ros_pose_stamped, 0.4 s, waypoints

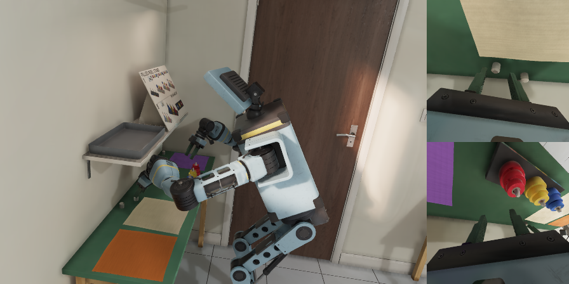R 462 -257 134, 38 33 -86, -64 76 0, 50. L 629 103 52, 46 -13 -88, 26 96 -1, 47. Base. Camera 162 1384 804, 10 -94 -33, -99 -13 9
right_pose: {position: {x: 0.4624, y: -0.2565, z: 0.1339}, orientation: {x: -0.330, y: 0.907, z: 0.092, w: 0.246}}
right_gripper: {position: 0.0499}
left_pose: {position: {x: 0.6288, y: 0.1031, z: 0.0519}, orientation: {x: 0.128, y: 0.960, z: -0.036, w: 0.247}}
left_gripper: {position: 0.0470}
base: {forward: 0.0000, left: 0.0000, turn_left: 0.000}

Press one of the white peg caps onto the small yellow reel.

right_pose: {position: {x: 0.5226, y: -0.2937, z: 0.1146}, orientation: {x: -0.219, y: 0.938, z: 0.061, w: 0.261}}
right_gripper: {position: 0.0469}
left_pose: {position: {x: 0.6350, y: 0.1003, z: 0.0438}, orientation: {x: 0.128, y: 0.960, z: -0.037, w: 0.247}}
left_gripper: {position: 0.0440}
base: {forward: 0.0003, left: -0.0002, turn_left: 0.000}
